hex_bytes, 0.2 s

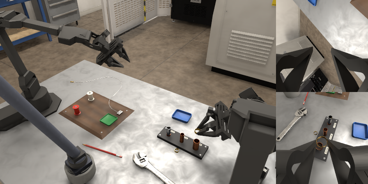R 195 583 560, -64 75 17, 24 -2 97, 23. L -80 474 887, 67 70 24, -74 66 13, 40. Camera 679, -3 58 81, 100 5 0

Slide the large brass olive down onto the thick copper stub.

7CC7DD8247C87BA7D6B71800800800800800800659
